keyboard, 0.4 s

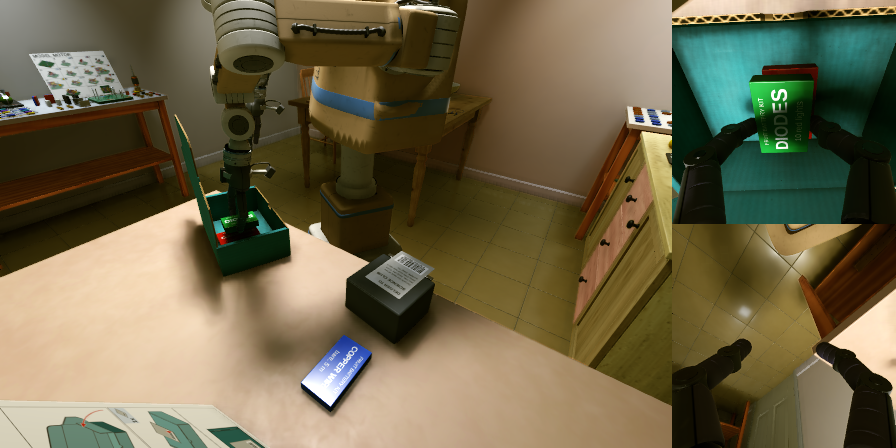R -262 334 985, -18 98 0, -1 0 -100, 64, tips 0 -40 146, 0 40 147. L -235 410 645, -14 99 -9, 49 0 -87, 45, tips 0 30 146, 0 -31 146. Base. Camera 465, 1 54 84, 100 -2 0

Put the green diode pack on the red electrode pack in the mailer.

L> d1 f15 x15
